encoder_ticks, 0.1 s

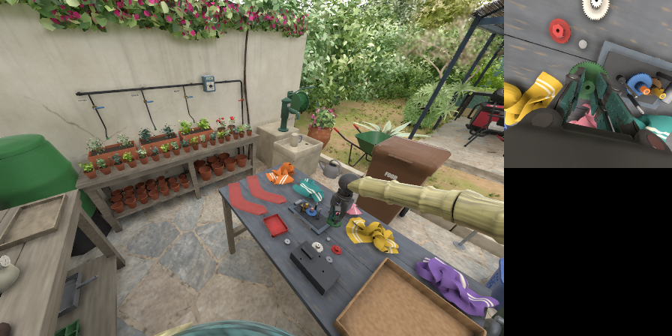R joints 98 11 60 77 105 65 -102, 832 74 114, 0 0 -100, 30 95 0, 21. Torso joints 742. Base. Camera 120 54 809, 65 51 -56, 62 -78 0
3162,2170,2730,2919,3248,2783,886,21,742,0,0,2048

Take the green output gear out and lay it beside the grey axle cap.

3135,2195,2708,2936,3220,2749,886,15,743,0,0,2048
